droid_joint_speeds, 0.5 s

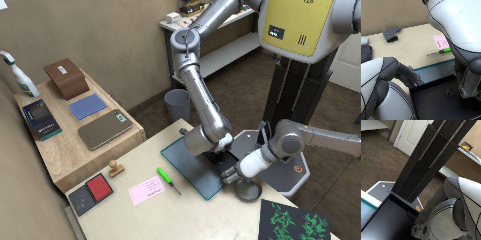R joints 77 11 -88 65 121 -91 -115, 510 38 75, -10 -6 -99, -100 0 10, 0, tips 18 45 134, 18 58 135, 7 49 67, -11 46 61. L joints 11 40 -45 120 16 -57 71, 521 128 59, -4 -46 -89, -100 -1 4, 82, tips 11 -2 134, 26 -100 135, 7 -100 135, -11 -47 60. Torso joints 768. Base. Camera 919 392 777, -40 -59 -70, -77 63 -8

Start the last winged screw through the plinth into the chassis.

[-0.02, -0.02, 0.00, -0.03, -0.01, 0.00, -0.02, 1.00, 0.000, 0.000, 0.000, 0.000, 0.000, 0.000, 0.000, 0.000, 0.000, 0.000, 0.000, 0.000, 0.00, 0.00, 0.00, 0.00, 0.00, 0.00, 0.00, 0.35, 0.000, 0.000, 0.000, 0.000, 0.000, 0.000, 0.000, 0.000, 0.000, 0.000, 0.000, 0.000, 0.000, 0.000, 0.000, 0.000]
